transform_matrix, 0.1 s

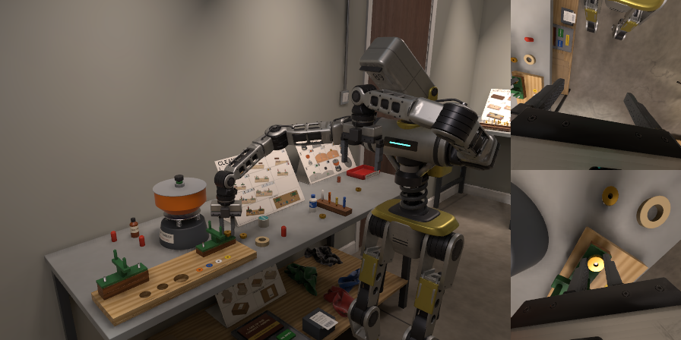R 490 -461 77, 0 0 -100, -71 70 0, 27. L 276 -37 392, 0 0 -100, 0 100 0, 110. Base. Camera 1317 659 773, -62 -72 -31, -75 66 -3
right matrix: -0.704 -0.710 0.004 0.490 -0.710 0.704 0.002 -0.461 -0.004 -0.001 -1.000 0.077; gripper: 0.027
left matrix: -1.000 -0.002 -0.001 0.276 -0.002 1.000 -0.003 -0.037 0.001 -0.003 -1.000 0.392; gripper: 0.110
base: 0.000 0.000 0.000

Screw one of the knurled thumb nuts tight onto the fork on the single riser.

right matrix: -0.955 -0.297 -0.007 0.490 -0.297 0.955 0.004 -0.462 0.006 0.006 -1.000 0.077; gripper: 0.000
left matrix: -1.000 -0.002 -0.001 0.276 -0.002 1.000 -0.003 -0.038 0.001 -0.003 -1.000 0.392
